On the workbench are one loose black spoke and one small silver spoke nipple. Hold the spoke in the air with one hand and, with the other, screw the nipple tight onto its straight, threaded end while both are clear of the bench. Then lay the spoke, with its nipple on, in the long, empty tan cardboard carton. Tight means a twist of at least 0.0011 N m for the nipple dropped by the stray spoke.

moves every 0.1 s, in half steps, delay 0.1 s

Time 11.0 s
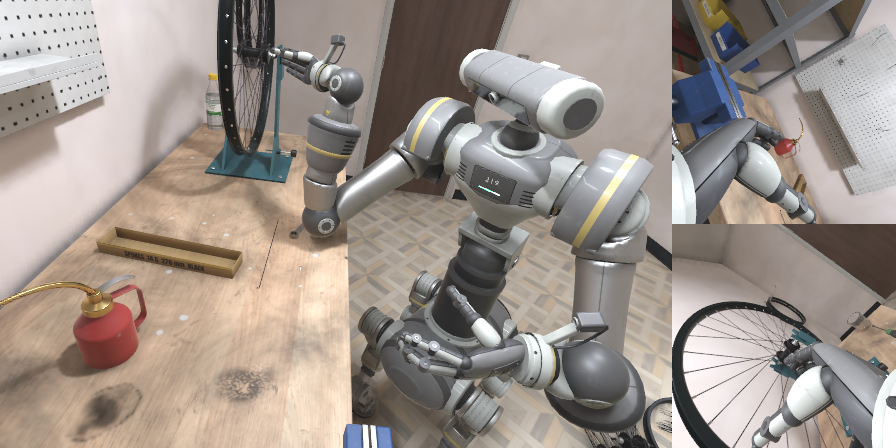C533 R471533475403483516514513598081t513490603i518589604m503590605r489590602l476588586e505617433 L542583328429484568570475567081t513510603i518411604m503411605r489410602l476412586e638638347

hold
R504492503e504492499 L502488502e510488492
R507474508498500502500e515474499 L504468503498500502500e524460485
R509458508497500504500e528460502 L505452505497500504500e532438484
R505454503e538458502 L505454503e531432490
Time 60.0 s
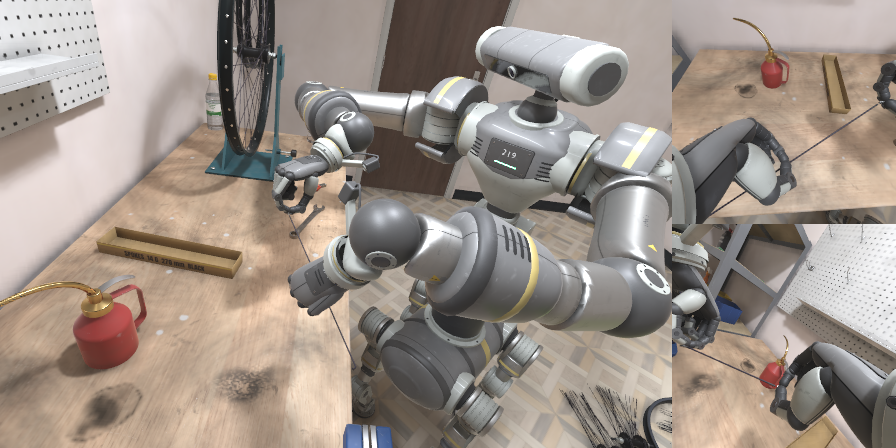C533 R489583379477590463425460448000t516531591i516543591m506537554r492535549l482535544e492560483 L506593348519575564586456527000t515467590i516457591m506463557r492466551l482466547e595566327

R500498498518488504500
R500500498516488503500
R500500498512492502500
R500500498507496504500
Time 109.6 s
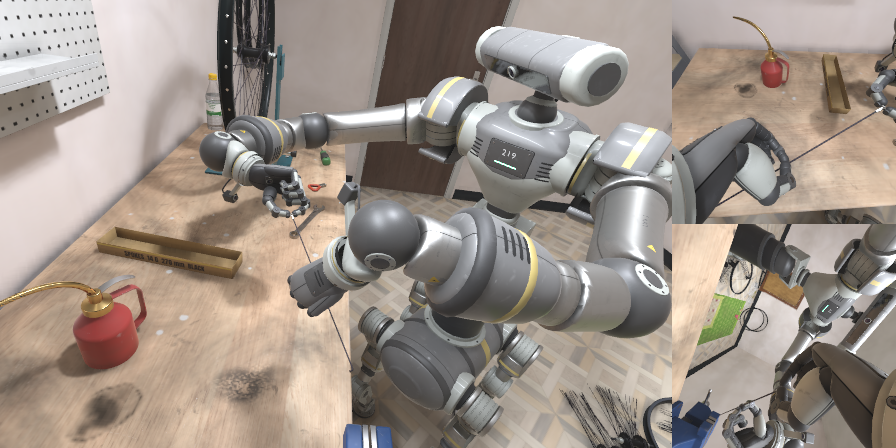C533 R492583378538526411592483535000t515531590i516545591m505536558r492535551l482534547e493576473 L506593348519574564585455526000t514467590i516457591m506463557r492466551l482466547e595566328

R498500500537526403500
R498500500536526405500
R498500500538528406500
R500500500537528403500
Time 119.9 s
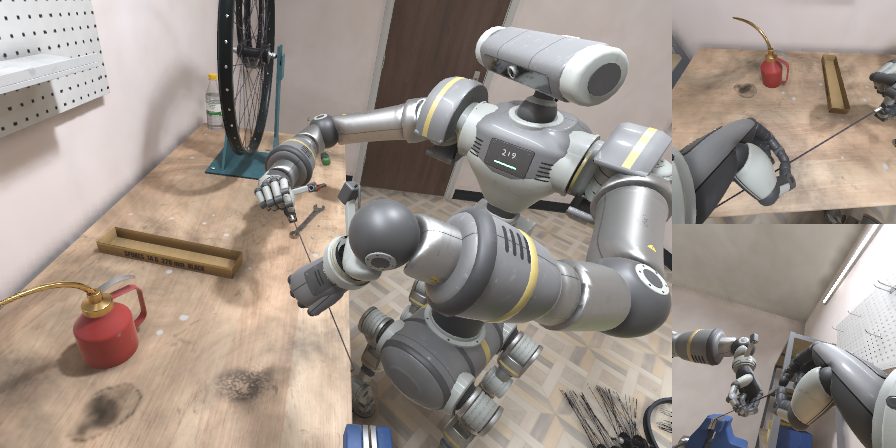C533 R491583378539525411467414461000t515531591i516545592m506536558r492535551l482534547e501584497 L506593348519574564585455526000t514467590i516457591m506463557r492466551l482466547e595566328

R500504500525518440500
R498502498521516447500
R500502500516512461500
R500502500508506481500
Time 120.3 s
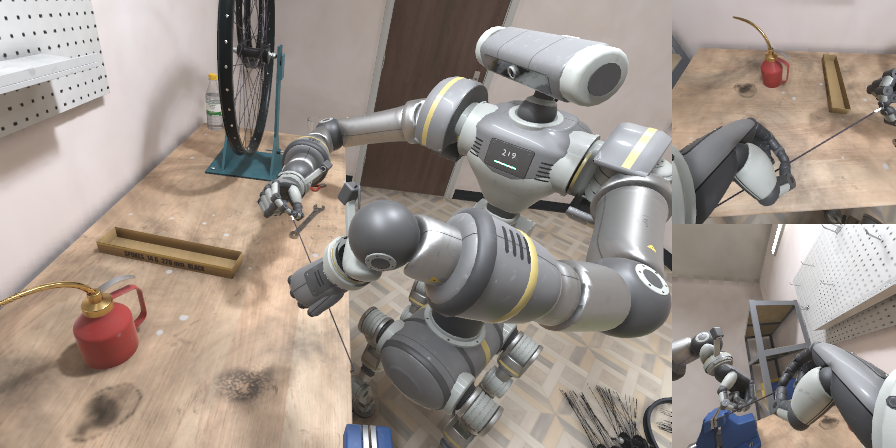C533 R491583378539525411429447454000t515531591i516545592m506536558r492535551l482534547e506587503 L506593348519574564585455526000t514467590i516457591m506463557r492466551l482466547e595566328

hold
hold
R500500500
Rt501502500i500498499
Rt500500499i500499500
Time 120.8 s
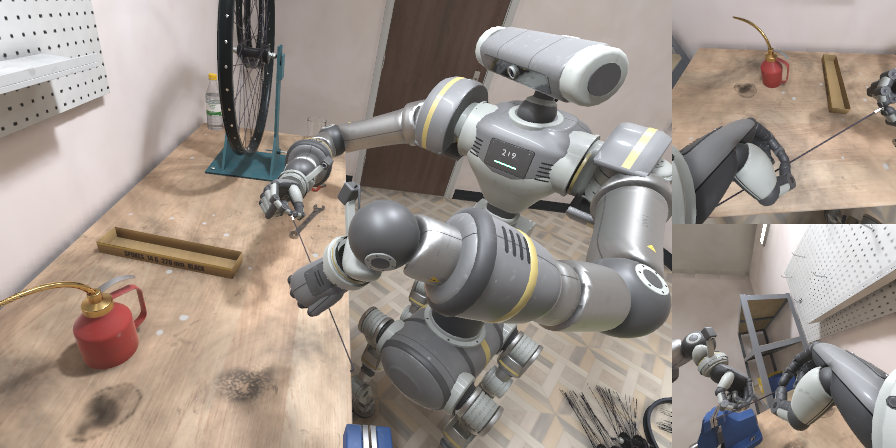C533 R491583378538525411426451454000t515531591i516545592m506536558r492535551l482534547e508592503 L506593348519574564585455526000t514467590i516457591m506463557r492466551l482466547e595566328

Rt500499500i500501500
hold
Rt500499500i500502500
Rt500498500i500503500
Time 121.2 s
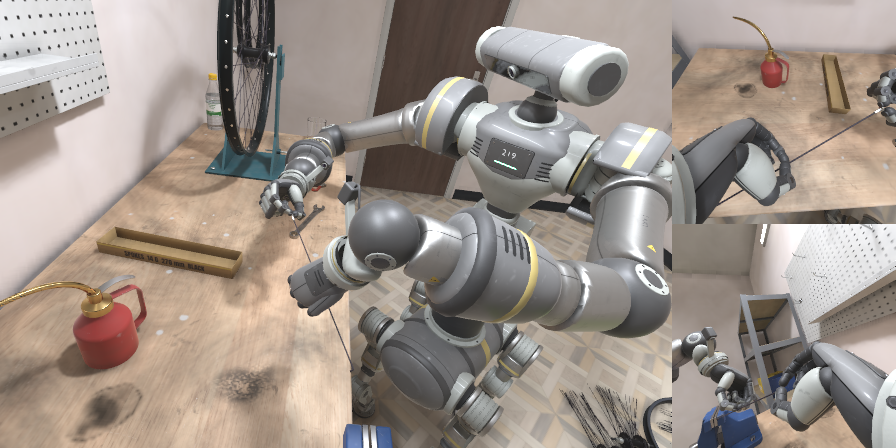C533 R491583378538525411426451454000t515530591i516545592m506536558r492535551l482534547e508592503 L506593348519574564585455526000t514467590i516457591m506463557r492466551l482466547e595566328

Rt500495500i499507500m500500502r500500502l500500501
Rt500497500m500500503r500499502l500499502
Rm500500503r500499503l500499502
Ri499501499m500500502
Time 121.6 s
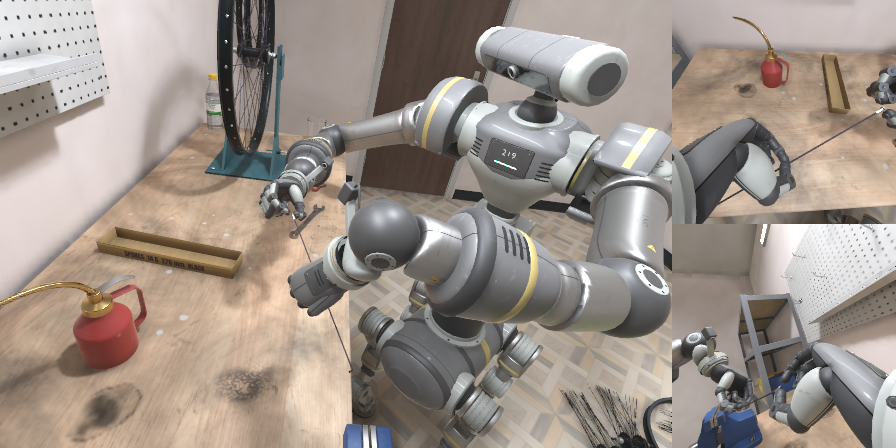C533 R491583378538525411426451454004t515527591i515551592m506536560r492534553l482533548e508592503 L506593348519574564585455526000t514467590i516457591m506463557r492466551l482466547e595566328

Rm500500502r500500502l500500501
Rl500500501
R500498498496496511500
R498498498487490534500e474450499
R498498502479486551500
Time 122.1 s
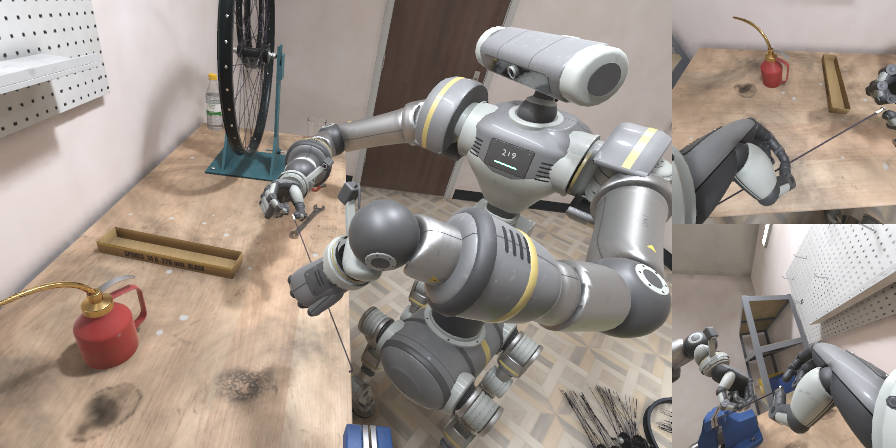C533 R492583378538525411428447454005t515526591i515552591m506536562r492534555l482533550e507590503 L506593348519574564585455526000t514467590i516457591m506463557r492466551l482466547e595566328

R500500502477484559500
R500498500471480571500
R502498498465474587500
R502500498464472595500
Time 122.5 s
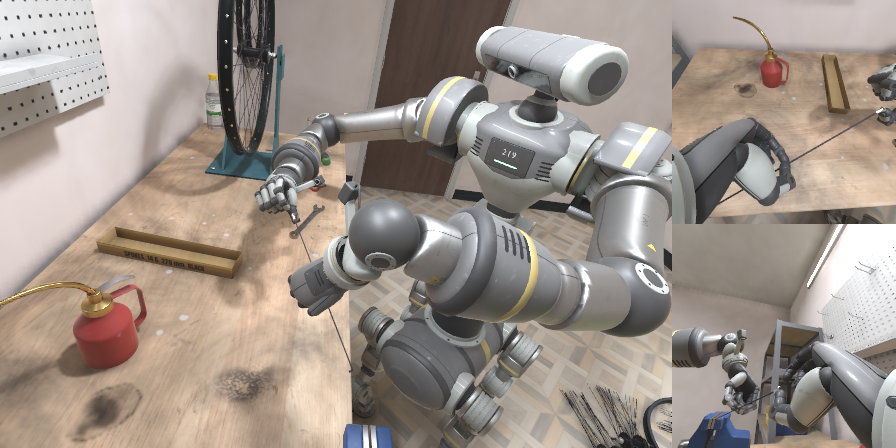C533 R491583378538525411466414462005t515527591i515552591m506536562r492534555l482533550e502583499 L506593348519574564585455526000t514467590i516457591m506463557r492466551l482466547e595566328

R502498500461472596500
R504498501461472596500
R504500501463472597500
R504500501464472595500
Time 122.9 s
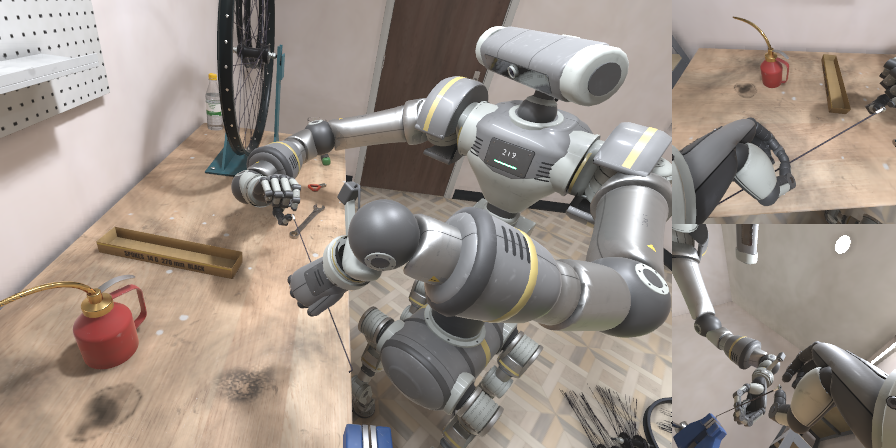C533 R491583378538525411540409491005t515527591i515552591m506536562r492534555l482533550e498585486 L506593348519574564585455526000t514467590i516457591m506463557r492466551l482466547e595566328

R504498501462472594500
R504500501461472596500
R502500500463474597500e483464474
R502500502464474595500
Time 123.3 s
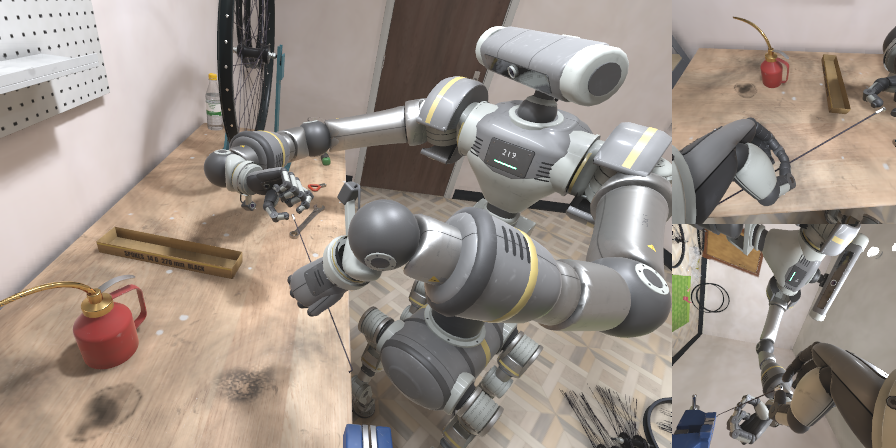C533 R492583378538525411588462527005t515527591i515552591m506536562r492534555l482533550e494581474 L506593348519574564585455526000t514467590i516457591m506463557r492466551l482466547e595566328

R502502502464472595500
R502502500461472596500
R502500500461474596500
R500502502462474594500
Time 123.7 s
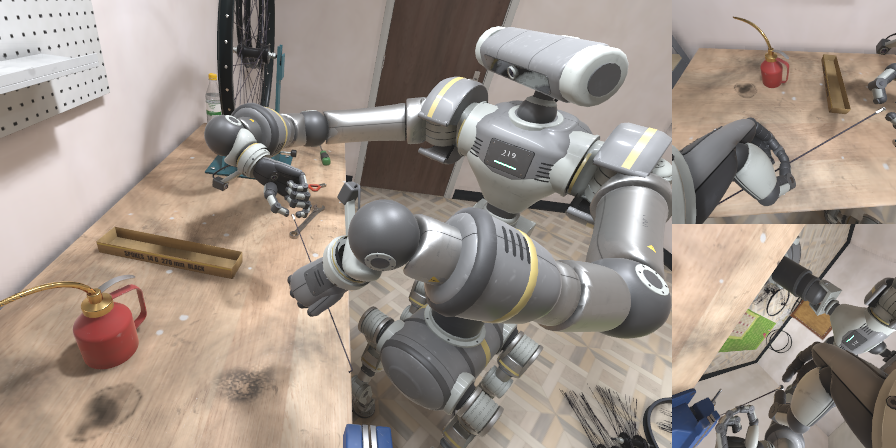C533 R493583378538525411580539545005t515527591i515552591m506536562r492534555l482533550e492574473 L506593348519574564585455526000t514467590i516457591m506463557r492466551l482466547e595566327

R500502502464474595500
R500502502463474597500e507480546
R498502500461474596500
R498502502461472596500
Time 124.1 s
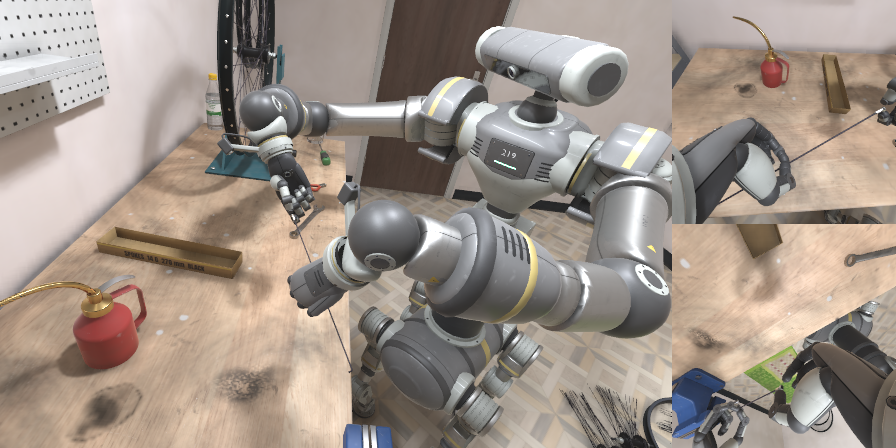C533 R493583378538526411521591535005t515527591i515552591m506536562r492534555l482533550e493570482 L506593348519574564585455526000t514467590i516457591m506463557r492466551l482466547e595566328

R498504502464472595500
R496502499462474594500
R498500500461474596500
R498500500461474596500
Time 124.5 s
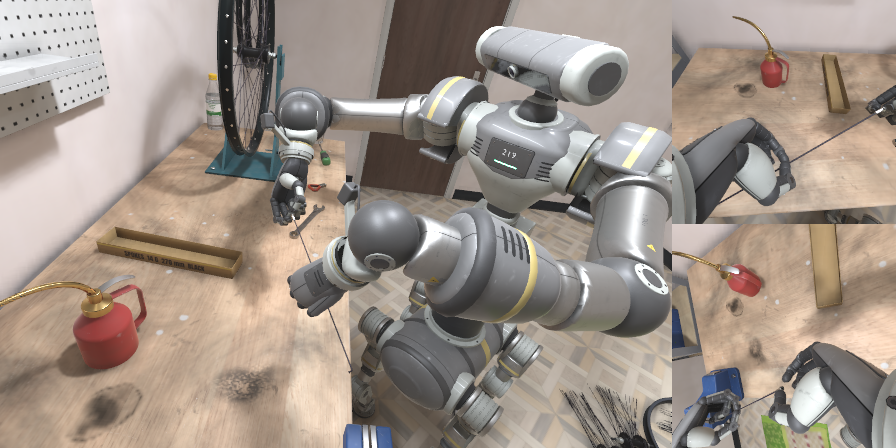C533 R492584378538525411448586502005t515527591i515552591m506536562r492534555l482533550e496570494 L506593348519574564585455526000t514467590i516457591m506463557r492466551l482466547e595566328

R496500499462474594500
R496500499463476588500
R498498498466478583500
R500498500476484558500
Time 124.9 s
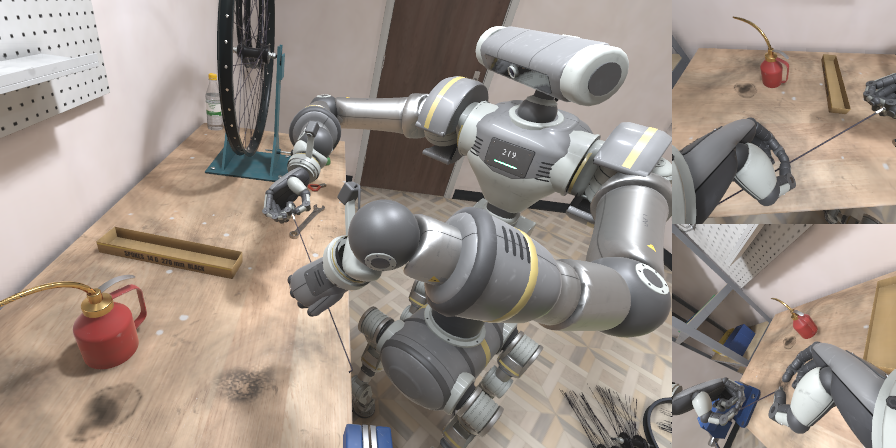C533 R492584378538525411409527469005t515527591i515552591m506536562r492534555l482533550e500572503 L506593348519574564585455526000t514467590i516457591m506463557r492466551l482466547e595566328

R500500500489492524500
hold
hold
hold
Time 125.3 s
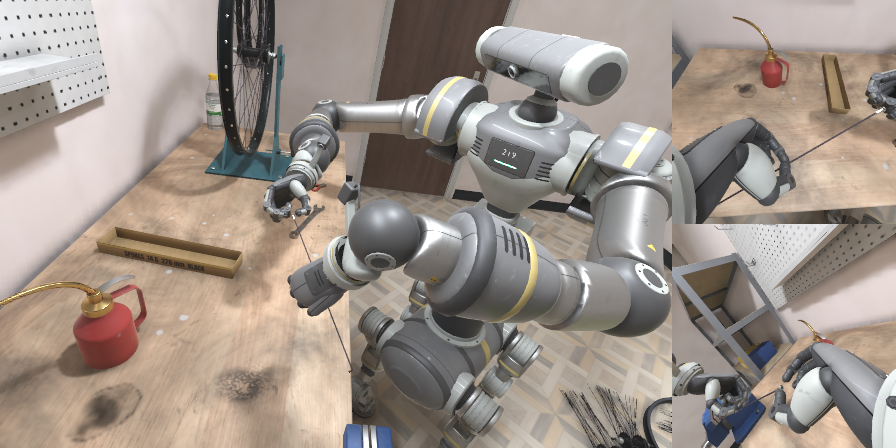C533 R492584378538525411408499460005t515527591i515552591m506536562r492534555l482533550e502575505 L506593348519574564585455526000t514467590i516457591m506463557r492466551l482466547e595566328

Rt500502500i500498500
Rt500505500i501495500
Lt502498500
Ri501495500
Rt500503500i500495500
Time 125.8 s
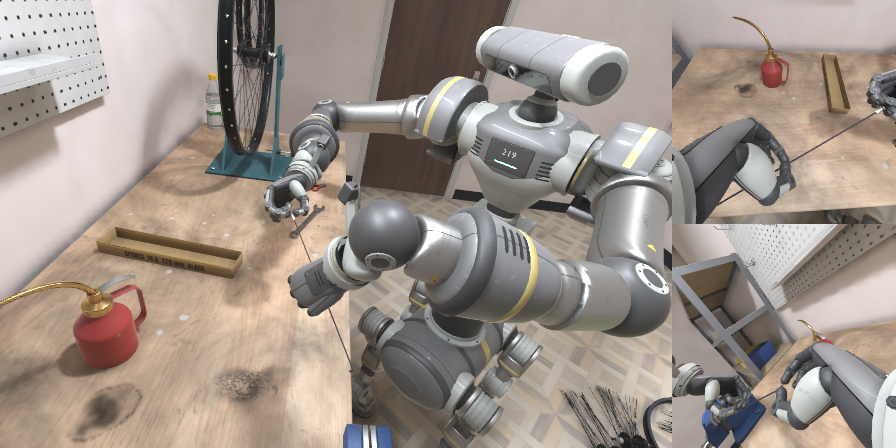C533 R492584378538525411408499460000t515531591i516548592m506536562r492534555l482533550e502575504 L506593348519574564585455526000t515467590i516457591m506463557r492466551l482466547e595566328

Ri500495500
Rt500499499i500500499
Rt500502498i500498498m500500499r500500499l500500499
Rm500500498r500500498l500500498
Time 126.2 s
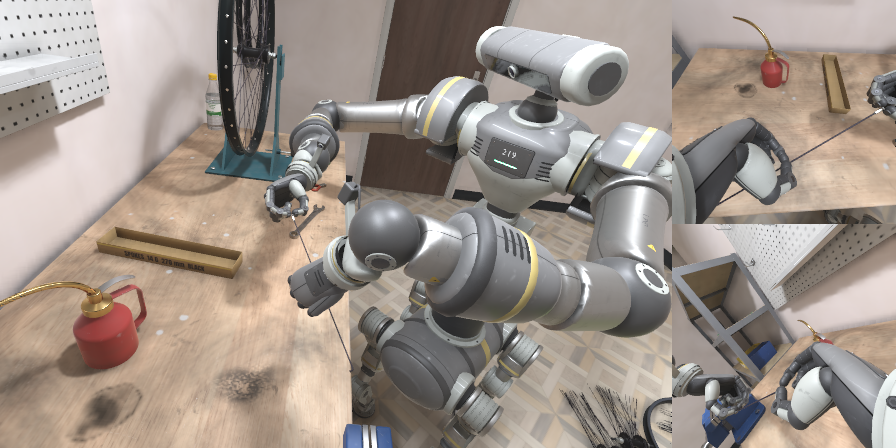C533 R492584378538525411408499460000t515531591i516546592m506536562r492534555l482533550e502575505 L506593348519574564585455526000t515467591i516457591m506463557r492466551l482466547e595566328

Ri500497499m500500497r500500497
Rl501501498
Rm500500498
Rm500500498r499501499l500501499
hold
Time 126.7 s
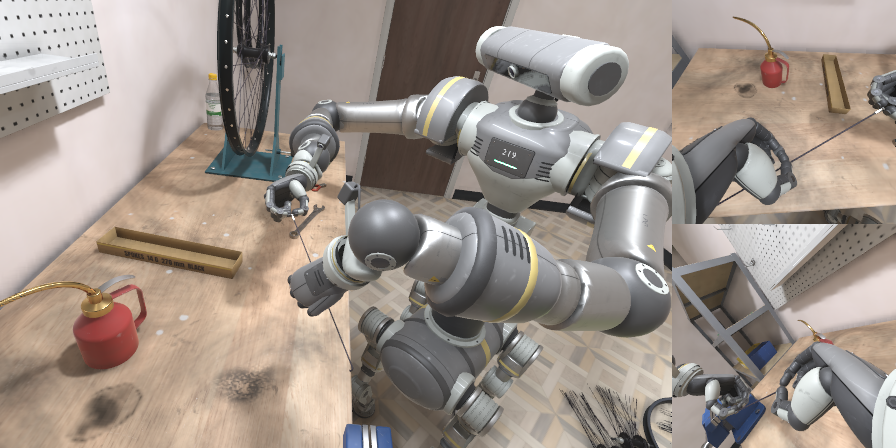C533 R492584378538525411408499460000t514531590i516545592m506536559r492534552l482534547e502575504 L506593348519574564585455526000t515467591i516457591m506463557r492466551l482466547e595566328

hold
Lt499498499
R500500500503502495500
R500500500513510468500
R500500500523516441500
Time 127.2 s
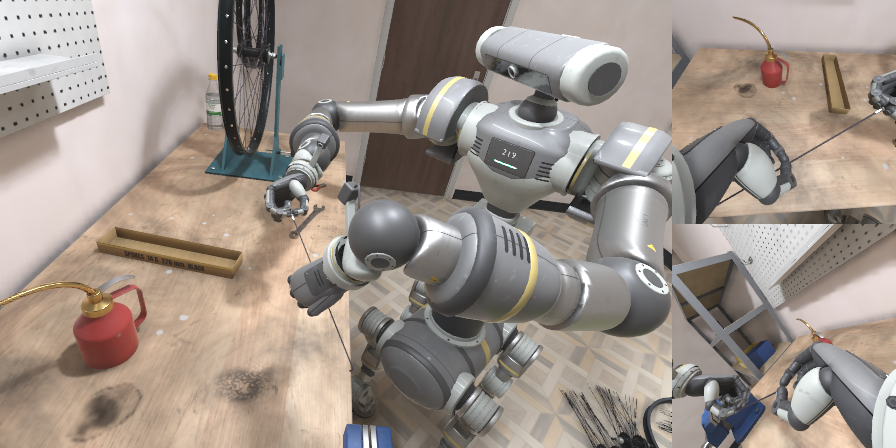C533 R492584378538525411408505462000t514531590i516545592m506536558r491534552l482534547e502575504 L506593348519574564585455526000t515467591i516457591m506463557r492466551l482466547e595566328

R500502500530520425500
R502502500537524414500
R504500501538526406500
R504500501539526404500
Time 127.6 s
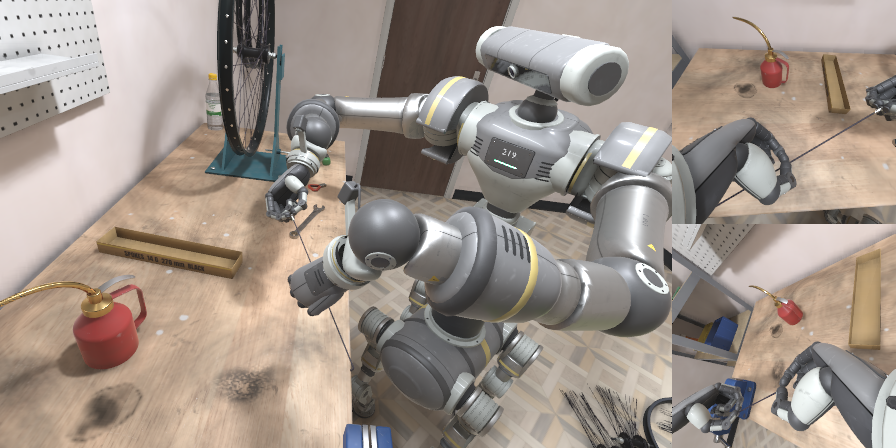C533 R492584378538525411424564486000t514531590i516545592m506536558r491534552l482534547e499570500 L506593348519574564585455526000t515467591i516457591m506463557r492466551l482466547e595566328

R504500501539526404500
R504498501539526404500
R504498501539526404500
R502498500539526404500
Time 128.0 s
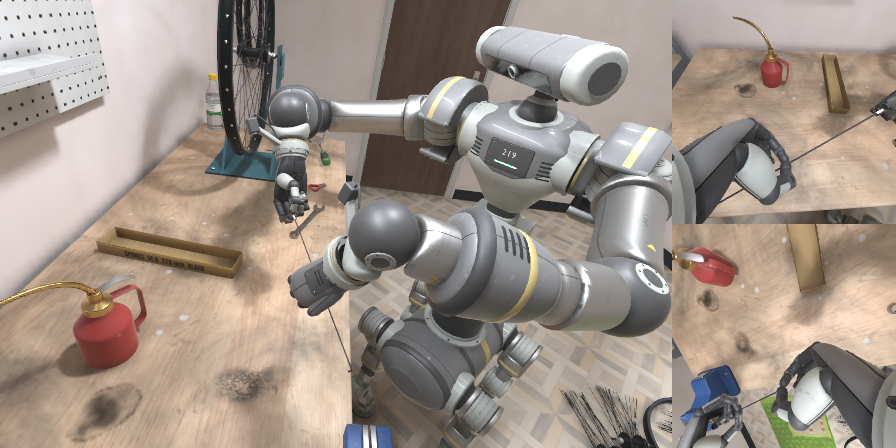C533 R492584378537525411488597522000t514531590i516545592m506536558r491534552l482534547e494570488 L506593348519574564585455526000t515467591i516457591m506463557r492466551l482466547e595566328

R500498500539526404500
R500498498538526406500
R502498498538526406500
R500498500537526403500
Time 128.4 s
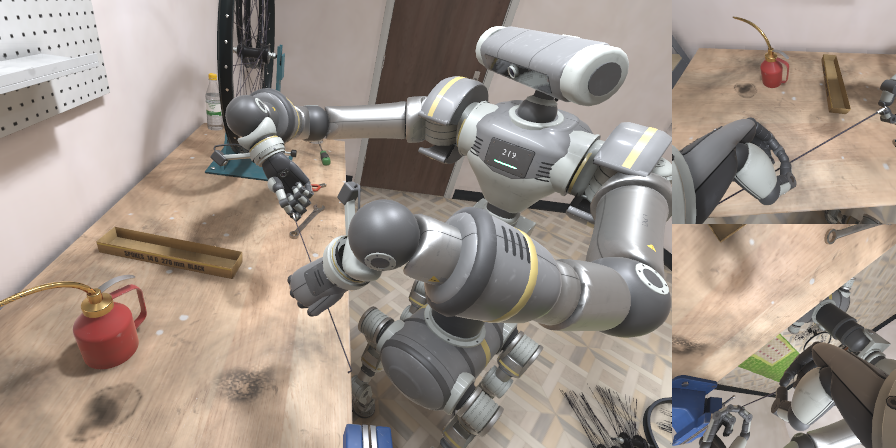C533 R492583378538526411559567544000t514531590i516545592m506536558r491534552l482534547e492573477 L506593348519574564585455526000t515467591i516457591m506463557r492466551l482466547e595566328

R500500500537526403500
R498498500538526406500
R498498498538528406500
R498500500539528404500e510526519
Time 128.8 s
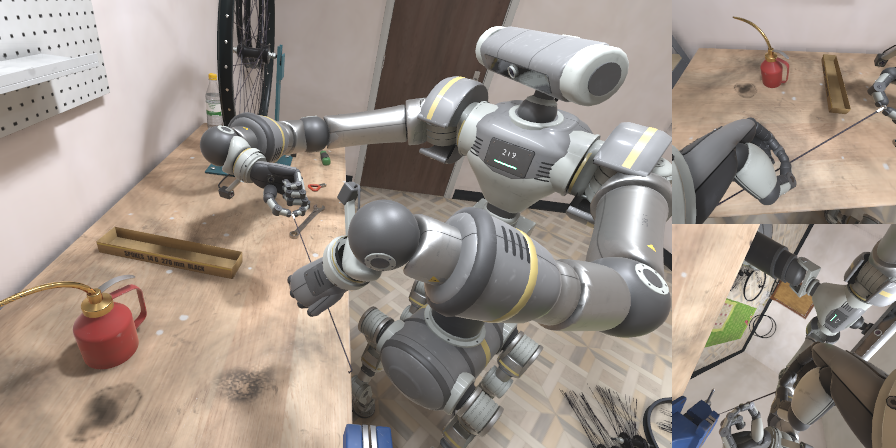C533 R492583378538526411592495538000t514531590i516545592m506536558r491534552l482534547e493578472 L506593348519574564585455526000t515467591i516457591m506463557r492466551l482466547e595566328

R498500500537526403500
R498500500536528405500
R500500500538528406500
R500500500539526404500
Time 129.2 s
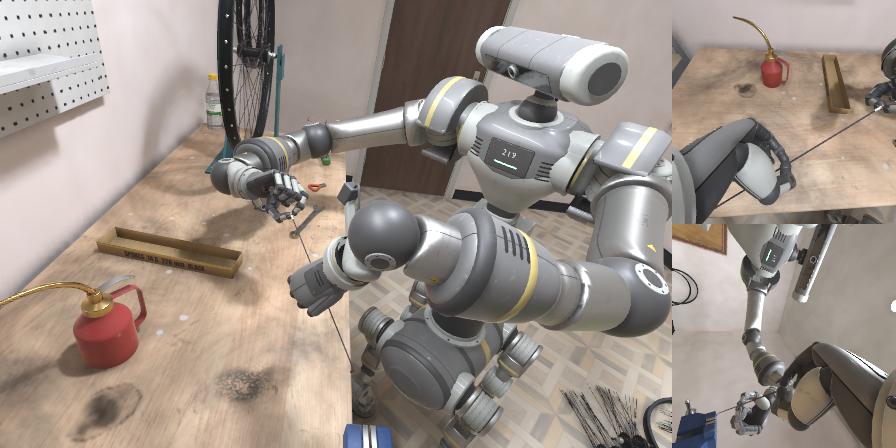C533 R492583378538526411567426507000t514531590i516545592m506536558r491534552l482534547e496584478 L506593348519574564585455526000t515467591i516457591m506463557r492466551l482466547e595566328

R498500500537526403500t501502500i501497498r500500499l501500499
R498502500536528405500
R498502502536528405500
R498502502537528403500
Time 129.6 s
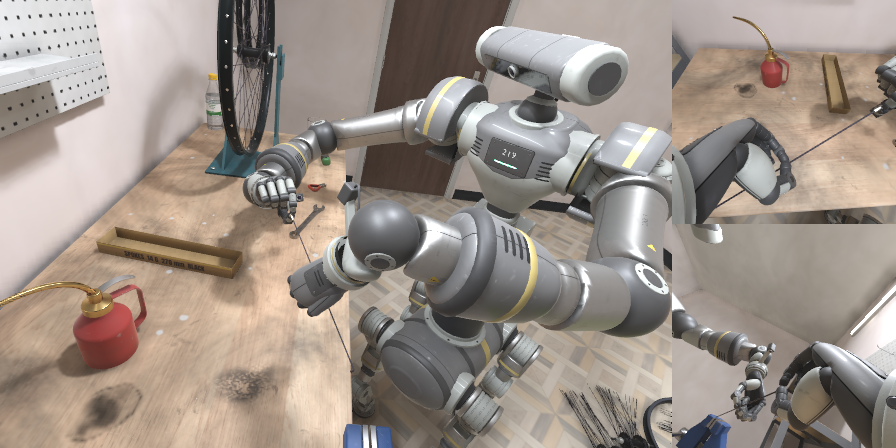C533 R491583378539526411499404472000t515531591i516545592m506536558r491534551l482534546e500587492 L506593348519574564585455526000t515467591i516457591m506463557r492466551l482466547e595566328

R498502500535526409500
R498502500533524421500
R500502500529520430500
R500502500520514451500
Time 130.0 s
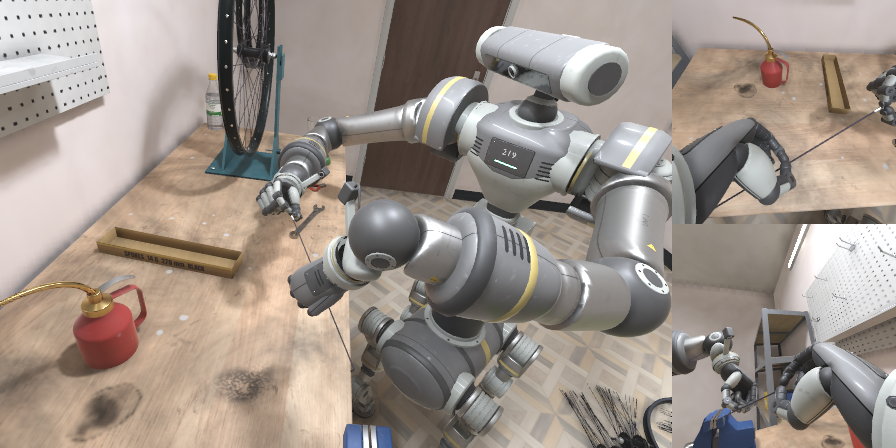C533 R491583378538525411437437455000t515531591i516545592m506536558r491534551l482534546e505586502 L506593348519574564585455526000t515467590i516457591m506463557r492466551l482466547e595566328

R500502500508506479500
R498502500
R498500500500500500500
hold
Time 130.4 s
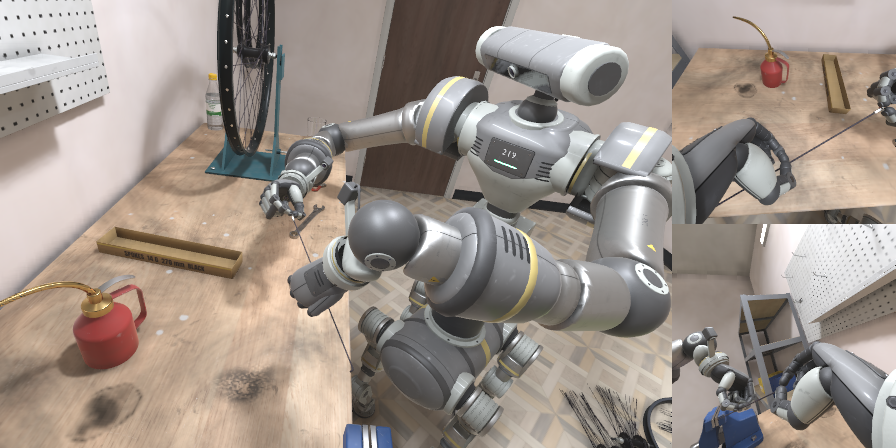C533 R491584378539525411426451454000t515531591i516545592m506536558r491534551l482534546e508591503 L506593348519574564585455526000t515467590i516457591m506463557r492466551l482466547e595566328

Rt500501500i500498499
Rt500499500i500501500
hold
Ri500501500
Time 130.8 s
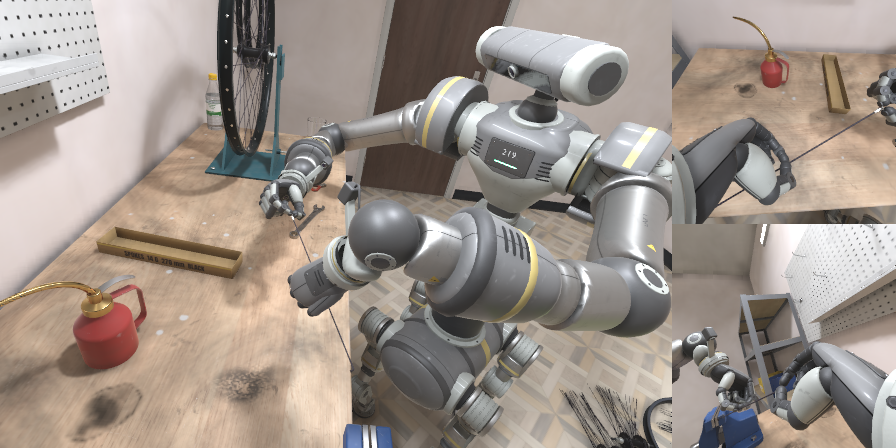C533 R491583378539525411426451454000t515531591i516546592m506536558r491534551l482534546e508591503 L506593348519574564585455526000t515467591i516457591m506463557r492466551l482466547e595566328

Rt500498500i500503500m500500501r500500501l500500501
Rt500495500i499506500m500500502r500500502
Rt500496500m500500503r500499502l500500502
Rt500498500m500500503r500499502
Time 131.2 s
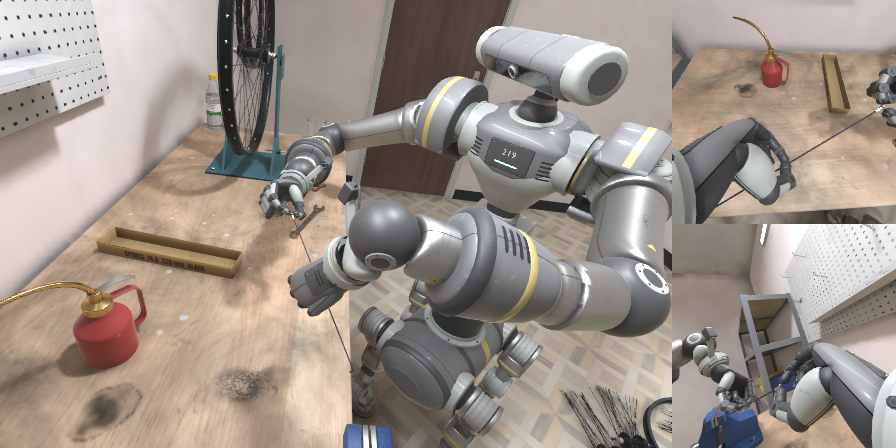C533 R491583378539525411426451454003t515528591i516550592m506536559r491534552l482534547e508591503 L506593348519574564585455526000t515467591i516457591m506463557r492466551l482466547e595566328

Rr500500502
Rr500500502l500500501
Rl500500501
Rr500500501
R500500500492496521500
R498498498479488551500
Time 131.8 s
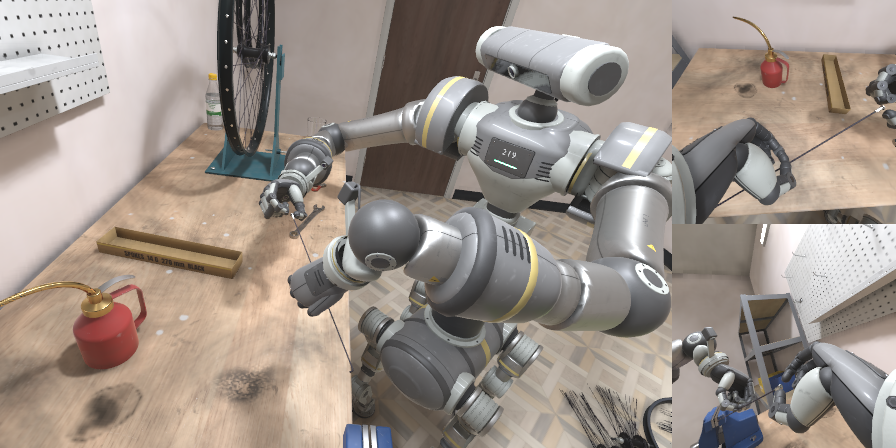C533 R491583378539525411426451454005t515527591i515552592m506536562r492533555l482534549e508591503 L506593348519574564585455526000t515467591i516457591m506463557r492466551l482466547e595566328

R498498500473480570500m499500501l500499501
R500498502468476583500
R502498500465474591500
R502498498462472594500
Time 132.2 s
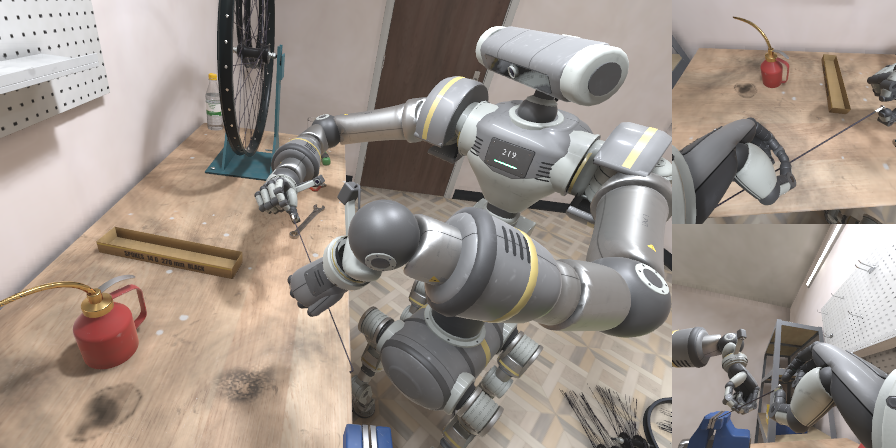C533 R491583378538525411466414461005t515527591i515552592m505536562r492534555l482533550e502584499 L506593348519574564585455526000t515467591i516457591m506463557r492466551l482466547e595566328

R502498498461472596500l501500500
R504500501463472597500
R504500501464472595500
R504498501462472594500
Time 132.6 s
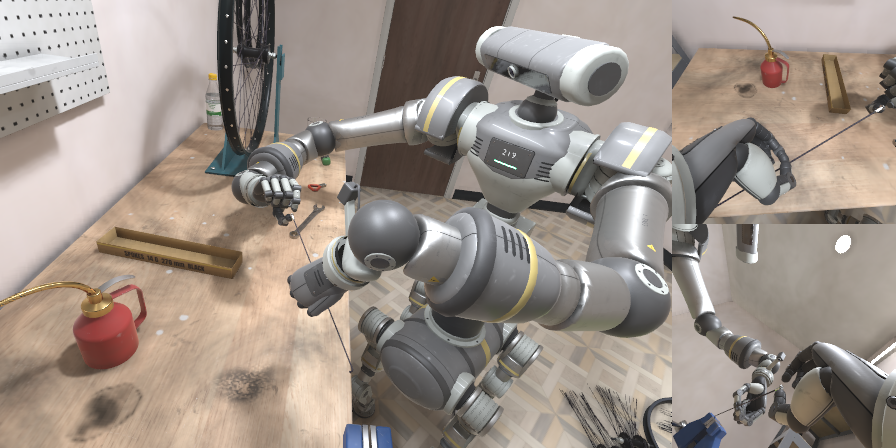C533 R491583378538526411540409491005t515527591i515552592m505536562r492534555l482533550e498586486 L506593348519574564585455526000t515467591i516457591m506463557r492466551l482466547e595566328

R504500501461472596500
R504500503463472597500
R502500502464472595500
R502500500464474595500
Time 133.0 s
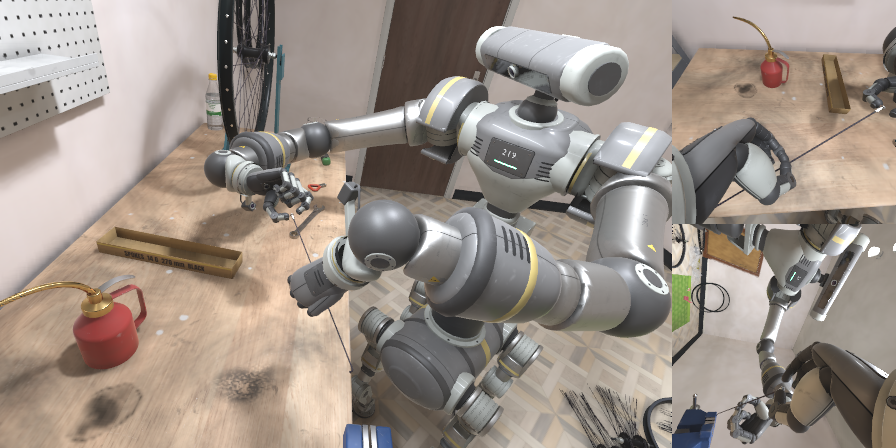C533 R492583378538525411588462527005t515527591i515552592m505536562r492534555l482533550e495582474 L506593348519574564585455526000t515467591i516457591m506463557r492466551l482466547e595566328

R502502500463474597500
R502500502461474596500
R502502502461472596500
R500502500463472597500
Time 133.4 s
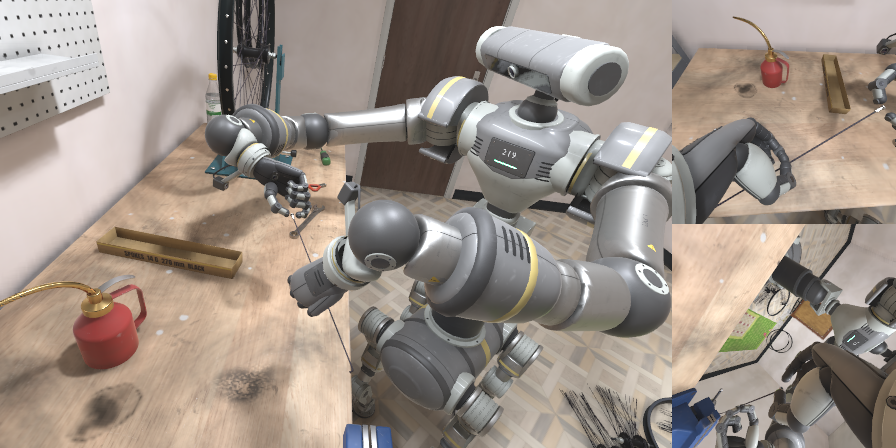C533 R492583378538525411580539545005t515527591i515552592m505536562r492534555l482533550e493576473 L506593348519574564585455526000t515467591i516457591m506463557r492466551l482466547e595566328

R500502500464474595500
R500502502462474594500e504482548
R498502502461474596500
R498502500461474596500
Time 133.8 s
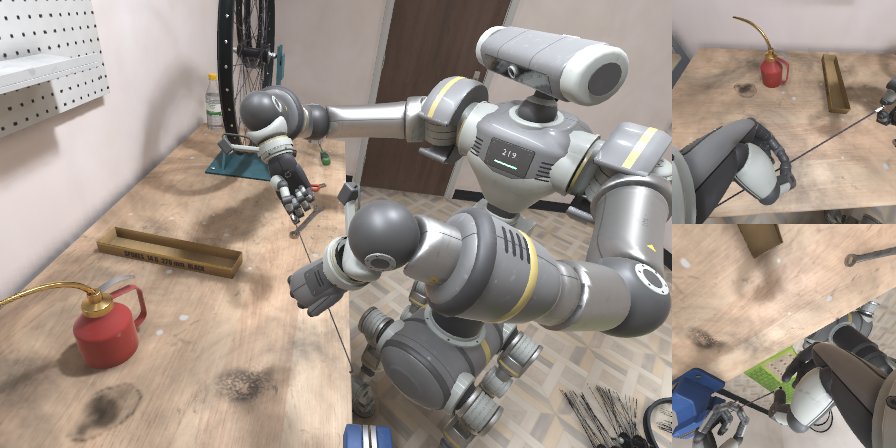C533 R493583378538525411521591535005t515527591i515552592m505536562r492534555l482533550e493572481 L506593348519574564585455526000t515467591i516457591m506463557r492466551l482466547e595566328

R498502500462472594500
R498502502464474595500
R498502502461474596500
R496500499461474596500
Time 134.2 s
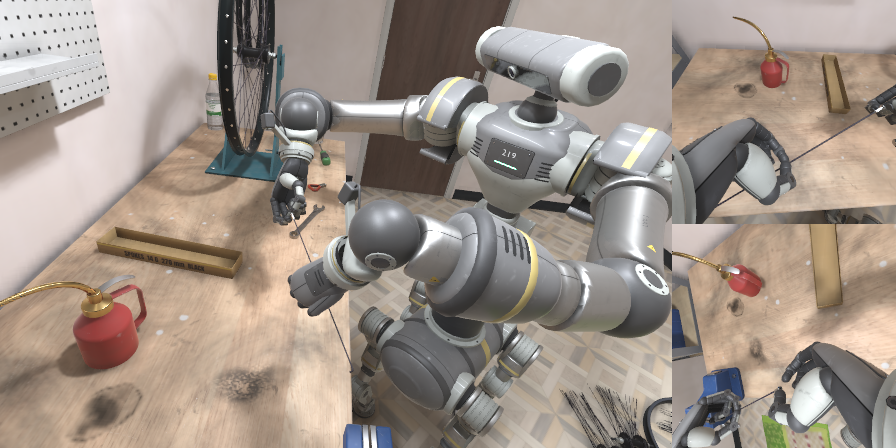C533 R492584378538525411448585502005t515527591i515552592m505536562r492534555l482533550e496571493 L506593348519574564585455526000t515467591i516457591m506463557r492466551l482466547e595566328

R496500499462474594500
R496500497463476588500
R498498498466476583500
R500498500477484559500
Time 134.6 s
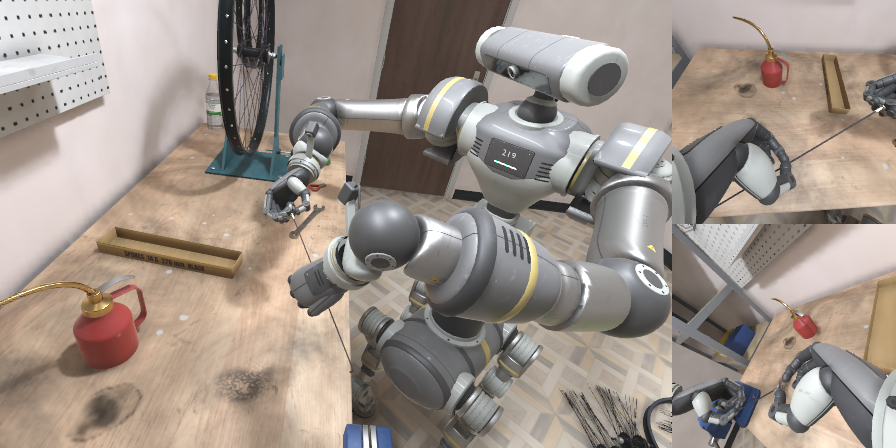C533 R492584378538525411409527469005t515527591i515552592m505536562r492534555l482533550e501573503 L506593348519574564585455526000t515467591i516457591m506463557r492466551l482466547e595566328

R500500502491494525500
hold
R498498498498500500500
hold
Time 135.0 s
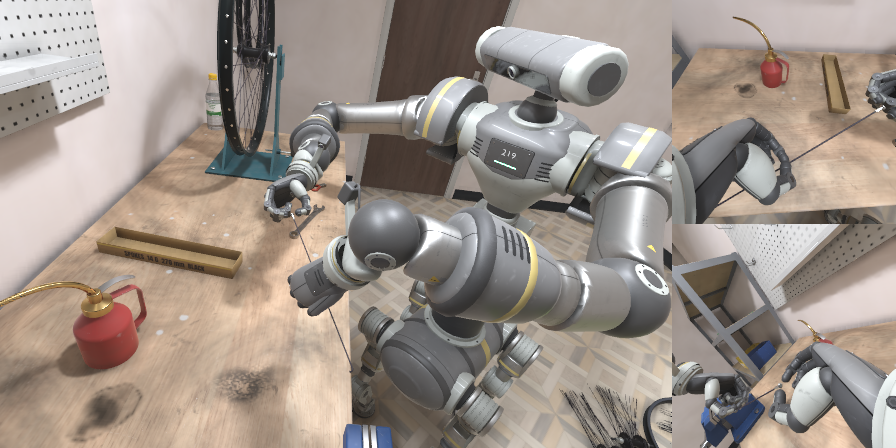C533 R492584378538526411408499460005t515527591i515552592m505536562r492534555l482533550e502576505 L506593348519574564585455526000t515467591i516457591m506463557r492466551l482466547e595566328

hold
Ri500499500
R500498498t499504500i500495500
Rt499505500i500494500
Rt500504500i501494500
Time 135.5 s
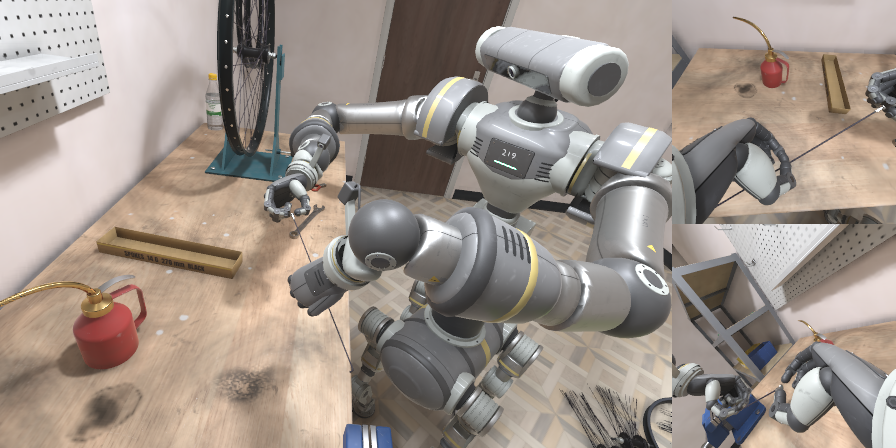C533 R492583378538525411408499460002t514529591i515550592m505536562r492534555l482533550e502577504 L506593348519574564585455526000t515467591i516457591m506463557r492466551l482466547e595566328

Rt500503500i501494499
Rt500503500i500497499
Rt500501498i500498498m500501499
Rt501501498i500498498m500500498r500501498l500500498
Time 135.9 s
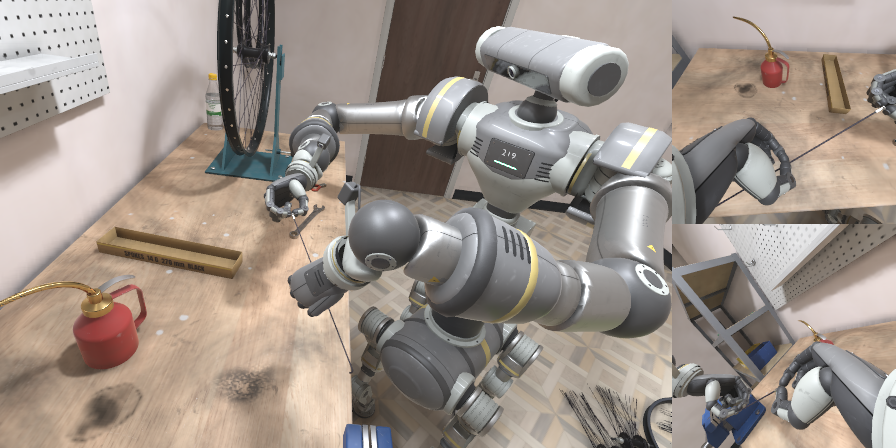C533 R492583378538525411408499460000t514532591i516545592m505536562r492534555l482533550e502576504 L506593348519574564585455526000t514467590i516457591m506463557r492466551l482466547e595566327

Rt501502498i501496498m500500497r500500498
R500498500503502495500r500500497l500500498
R500498500516512461500m500500498r500500498l500501498
R500500500530522425500
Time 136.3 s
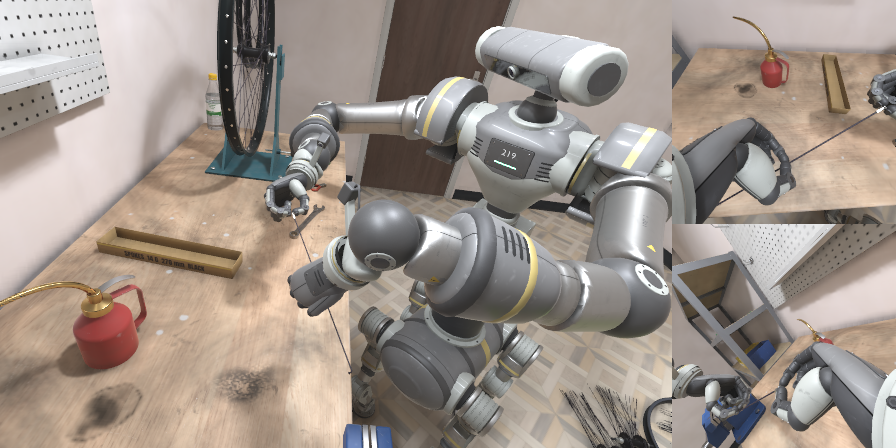C533 R492583378538525411408505462000t515531590i516545592m505536559r492534553l482533548e502576504 L506593348519574564585455526000t514467590i516457591m506463557r492466551l482466547e595566328

R502502500535526409500
R504502501538526406500m500501499r500501499
R504502501539526404500
R504500501539526404500
